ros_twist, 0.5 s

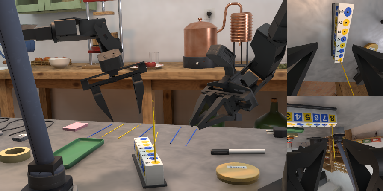R 186 -259 921, -49 73 -48, -84 -54 4, 28. L 240 -95 928, -9 -26 -96, 27 -93 23, 62. Camera -561 -256 1113, 97 14 -18, 14 -99 -4

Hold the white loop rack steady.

finished: true
